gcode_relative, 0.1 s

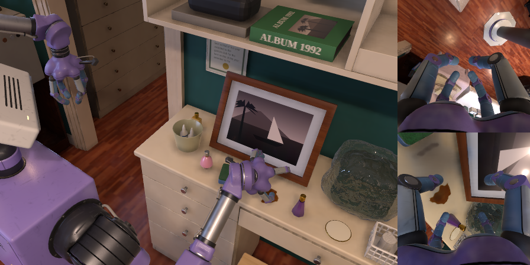R 732 -311 976, 78 -4 -62, 37 -77 52, 130, tips 0 -75 179, 75 0 179, 0 75 179, -75 0 179. L 444 405 1199, 0 0 -100, 0 -100 0, 39, tips 0 30 179, 29 0 179, 0 -29 179, -29 0 179. Camera -156 -621 1937, 63 45 -64, 59 -81 1

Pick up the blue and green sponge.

T1 G91 G1 X2.9 Y12.8 Z0.2 A-0.4 B3.7 C1.2 S129.6
